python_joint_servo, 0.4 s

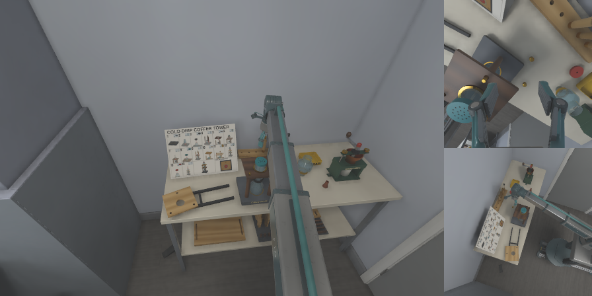R joints 12 96 174 176 1 -96 -52, 841 -161 272, 1 2 -100, 64 -77 -1, 64. Torso joints 701. Camera 40 160 921, 76 -9 -64, -11 -99 0
arm.servo_j([0.207, 1.680, 0.174, 0.176, 0.019, -1.673, -0.900])
arm.gripper.move(0.064)
torso.move(0.701)

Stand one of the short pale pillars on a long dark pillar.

arm.servo_j([0.236, 1.632, 0.224, 0.226, 0.048, -1.597, -0.929])
arm.gripper.move(0.036)
